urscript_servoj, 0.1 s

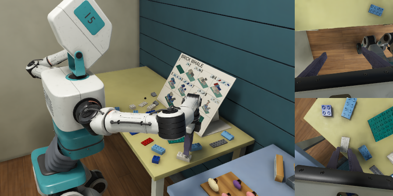R joints 119 59 -124 104 -78 78 -84, 451 -328 837, 0 0 -100, 84 54 0, 29. L joints 114 111 -87 134 -78 114 -155, 219 440 910, 0 0 -100, 0 -100 0, 128. Torso joints 257. Base. Camera -189 -999 1569, 47 76 -45, 85 -52 1
servoj([2.0699, 1.0247, -2.1714, 1.8076, -1.3658, 1.3550, -1.4591]) # right
rq_move(197) # right
servoj([1.9814, 1.9430, -1.5200, 2.3382, -1.3650, 1.9833, -2.7051]) # left
rq_move(0) # left
set_torso([0.257])
set_base([0.000, 0.000, 0.0000])

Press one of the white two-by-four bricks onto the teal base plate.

servoj([2.0655, 1.0240, -2.1733, 1.8183, -1.3721, 1.3483, -1.4470]) # right
